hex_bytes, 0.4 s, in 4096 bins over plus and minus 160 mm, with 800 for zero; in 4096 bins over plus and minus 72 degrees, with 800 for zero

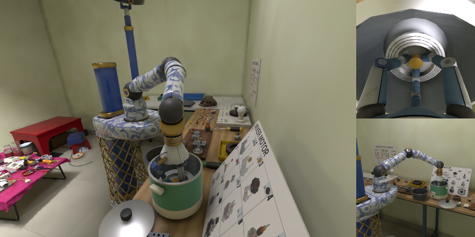R -26 382 443, 0 100 0, -43 0 90, 28, tips 0 -21 145, 20 9 145, -18 12 145. Base. Camera 467, -2 33 94, 100 5 0

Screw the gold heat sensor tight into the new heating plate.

7FA80B5BC7FA8027F4B8E8007A480B8448308097B9823809800800800
